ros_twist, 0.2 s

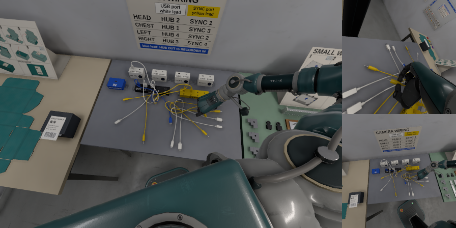R 356 -268 77, 18 0 -98, -11 99 -2, 1, tips 19 35 106, 20 56 109, 6 45 62, -10 43 56, -22 42 51. Base. Head -18 65. Camera 110 -24 741, 39 -13 -91, -31 -95 0

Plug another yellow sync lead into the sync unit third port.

twist: {linear: {x: 0.087, y: -0.050, z: 0.029}, angular: {x: 0.14, y: -0.60, z: -0.28}}
gripper: {position: 0.000}
thumb: {thumb_x: 0.000, thumb_y: 0.000, thumb_z: 0.000}
index: {index_x: 0.000, index_y: 0.000, index_z: 0.000}
middle: {middle_x: 0.000, middle_y: 0.000, middle_z: 0.000}
ring: {ring_x: 0.000, ring_y: 0.000, ring_z: 0.000}
little: {little_x: 0.000, little_y: 0.000, little_z: 0.000}
cmd_vel: {linear: {x: 0.000, y: 0.000}, angular: {z: 0.00}}
head: {pan: 0.00, tilt: 0.00}
